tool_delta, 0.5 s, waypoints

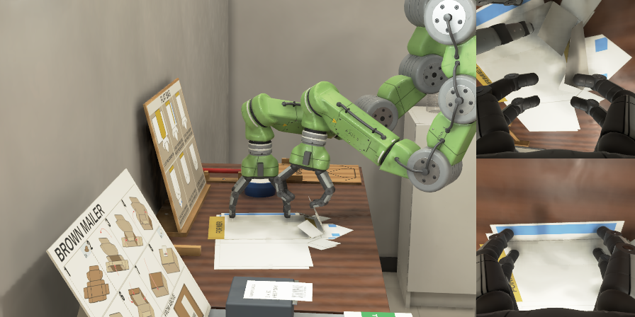R 54 601 1908, 0 100 0, 100 0 0, 120, tips 18 -68 146, 18 68 147, -18 68 147, -18 -68 147. L 150 555 1807, -17 98 -9, 94 14 -31, 43, tips 19 29 130, 18 -30 130, -18 -30 131, -18 30 130. Base. Camera 617, 0 24 97, 100 0 0

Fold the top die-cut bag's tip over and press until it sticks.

R501501504500501500499t500500500m500500500r500501500 L495475549505500495501t500500500i500500500m500500500r500500500 B500500500
